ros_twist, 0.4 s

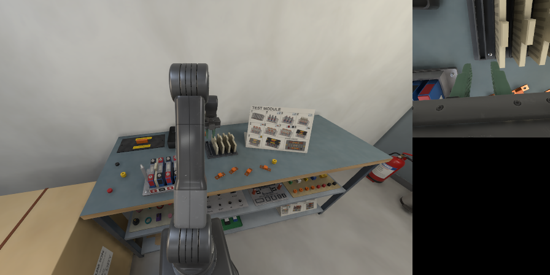R 589 -173 155, 0 0 -100, 1 -100 0, 28. Base. Head -11 38. Camera -83 -17 684, 77 -15 -62, -19 -98 0

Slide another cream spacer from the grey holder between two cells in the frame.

twist: {linear: {x: 0.045, y: -0.096, z: -0.017}, angular: {x: 0.00, y: 0.00, z: 0.00}}
gripper: {position: 0.028}
cmd_vel: {linear: {x: 0.000, y: 0.000}, angular: {z: 0.000}}
head: {pan: 0.00, tilt: 0.00}
